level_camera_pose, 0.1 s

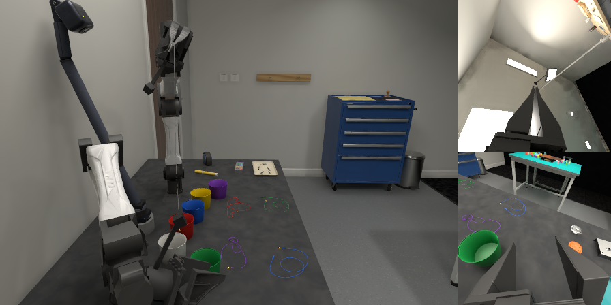R -36 440 532, 85 45 29, 45 -31 -84, 75. L -140 -20 751, 27 -31 -91, 90 43 12, 3. Camera 557, 0 31 95, 100 0 0
R491610383585545529545469416075 L465495438527469409590543512003

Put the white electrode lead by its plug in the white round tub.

L460494436523467408592539509000
